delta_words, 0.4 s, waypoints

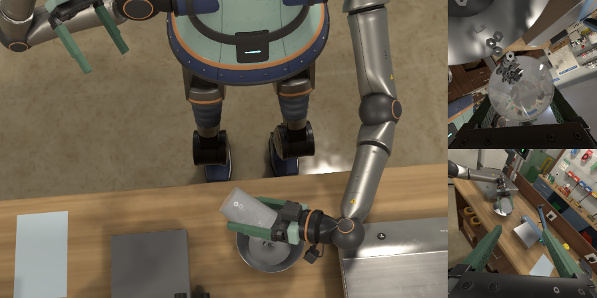R -275 1071 609, 50 44 -75, -64 -39 -66, 80. L -26 1321 371, -92 28 27, -37 -43 -82, 70. Camera 2355, -4 93 36, 100 5 0

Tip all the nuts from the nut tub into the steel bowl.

R right 0 L right 2 up 5 near 4 tipaway 6 ccw 1 tipleft 1 close 10
